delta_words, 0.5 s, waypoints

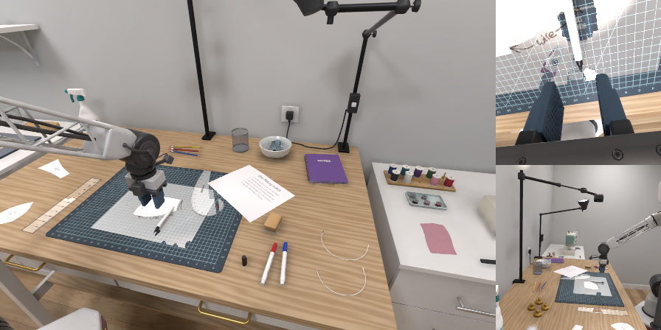R -309 509 588, 0 100 0, 96 0 -27, 36. Camera 624, -2 55 84, 100 3 0

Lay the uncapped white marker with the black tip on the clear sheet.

R left 6 up 35 near 21 tipaway 0
